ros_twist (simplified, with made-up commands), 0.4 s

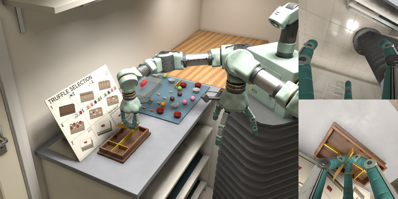R 586 -253 939, -7 2 -100, 70 71 -3, 0, tips 0 -9 146, 5 3 146, -6 3 145. L 410 193 1158, 0 0 -100, 0 -100 0, 142, tips 0 82 147, 71 -41 147, -71 -41 147. Base. Camera 1008 903 1786, -35 -79 -50, -92 40 0

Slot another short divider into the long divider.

right_twist: {linear: {x: 0.037, y: 0.034, z: -0.019}, angular: {x: -0.01, y: 0.00, z: -0.16}}
right_gripper: {position: 0.009}
right_thumb: {thumb_x: 0.000, thumb_y: 0.000, thumb_z: 0.000}
right_index: {index_x: 0.000, index_y: 0.000, index_z: 0.000}
right_middle: {middle_x: 0.000, middle_y: 0.000, middle_z: 0.000}
left_twist: {linear: {x: 0.000, y: 0.001, z: 0.000}, angular: {x: 0.00, y: 0.00, z: 0.00}}
left_gripper: {position: 0.142}
left_thumb: {thumb_x: 0.000, thumb_y: 0.000, thumb_z: 0.000}
left_index: {index_x: 0.000, index_y: 0.000, index_z: 0.000}
left_middle: {middle_x: 0.000, middle_y: 0.000, middle_z: 0.000}
cmd_vel: {linear: {x: 0.000, y: 0.000}, angular: {z: 0.000}}
